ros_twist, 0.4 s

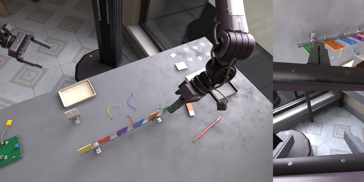R 410 -52 807, -30 80 -52, 93 36 1, 110. L 456 570 880, 43 -35 -83, 65 -52 55, 1. Camera 749 499 1410, -50 -12 -86, -38 92 9

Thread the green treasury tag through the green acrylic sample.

right_twist: {linear: {x: 0.000, y: 0.000, z: 0.000}, angular: {x: 0.00, y: 0.00, z: 0.00}}
right_gripper: {position: 0.110}
left_twist: {linear: {x: -0.015, y: 0.073, z: -0.002}, angular: {x: 0.20, y: -0.17, z: -0.01}}
left_gripper: {position: 0.000}
